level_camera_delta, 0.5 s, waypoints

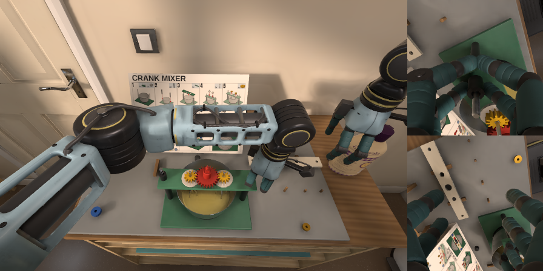R 331 377 286, 0 100 0, -34 0 -94, 65, tips 18 -41 131, 19 41 131, -19 41 131, -19 -41 131. L 145 471 241, -4 100 2, -47 0 -88, 0, tips 19 7 128, 19 -5 127, -19 -14 131, -19 16 131. Base. Head 0 50. Camera 1500, 0 77 64, 100 0 0

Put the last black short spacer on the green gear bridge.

R500499500500500500499t500499500i500501500m500500500r500500500 L500500500500500501500t500501500i500500500m500511496r500489496 B500500500
